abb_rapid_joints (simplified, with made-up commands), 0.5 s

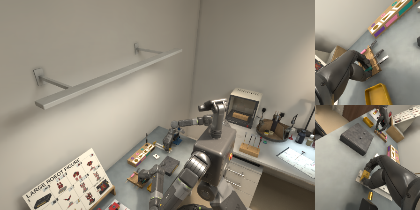R joints 53 51 -67 90 99 -62 -64, 433 -199 791, 0 0 -100, 0 100 0, 22, tips 15 29 124, 23 67 125, 6 66 125, -10 41 60, -21 40 54. L joints 20 46 -51 125 3 -77 61, 402 196 786, 12 7 -99, -99 -1 -12, 8, tips 15 -36 124, 23 -60 125, 7 -59 125, -10 -40 61, -21 -39 55. Torso joints 296. Base. Camera -230 941 1961, 50 -72 -48, -82 -57 0
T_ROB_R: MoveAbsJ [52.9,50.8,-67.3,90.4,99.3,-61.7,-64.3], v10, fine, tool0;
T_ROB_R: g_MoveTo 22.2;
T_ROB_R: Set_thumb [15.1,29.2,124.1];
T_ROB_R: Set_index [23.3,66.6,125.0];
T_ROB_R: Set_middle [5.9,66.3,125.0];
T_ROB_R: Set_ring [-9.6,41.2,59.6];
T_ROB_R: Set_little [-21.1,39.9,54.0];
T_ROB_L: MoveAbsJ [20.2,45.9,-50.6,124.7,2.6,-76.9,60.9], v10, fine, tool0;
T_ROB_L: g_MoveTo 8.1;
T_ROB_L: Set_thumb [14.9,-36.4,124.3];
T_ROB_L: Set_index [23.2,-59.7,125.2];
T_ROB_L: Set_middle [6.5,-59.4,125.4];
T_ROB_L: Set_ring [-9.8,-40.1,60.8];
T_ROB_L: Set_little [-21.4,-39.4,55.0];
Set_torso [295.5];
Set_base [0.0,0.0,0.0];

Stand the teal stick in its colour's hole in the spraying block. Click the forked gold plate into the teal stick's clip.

T_ROB_R: MoveAbsJ [54.8,52.3,-66.1,93.0,100.2,-63.5,-61.6], v60, fine, tool0;
T_ROB_R: g_MoveTo 7.3;
T_ROB_R: Set_thumb [15.5,33.9,122.8];
T_ROB_R: Set_index [23.0,63.8,124.4];
T_ROB_R: Set_middle [5.9,64.3,124.4];
T_ROB_R: Set_ring [-9.6,41.4,58.9];
T_ROB_R: Set_little [-20.7,39.5,54.3];
T_ROB_L: MoveAbsJ [24.6,46.4,-47.7,128.5,10.4,-80.3,61.3], v100, fine, tool0;
T_ROB_L: g_MoveTo 0.0;
T_ROB_L: Set_thumb [15.2,-42.6,122.6];
T_ROB_L: Set_index [22.7,-56.8,124.4];
T_ROB_L: Set_middle [6.3,-55.8,124.1];
T_ROB_L: Set_ring [-9.9,-40.7,59.7];
T_ROB_L: Set_little [-21.3,-39.8,53.9];
Set_base [0.0,0.1,0.0];
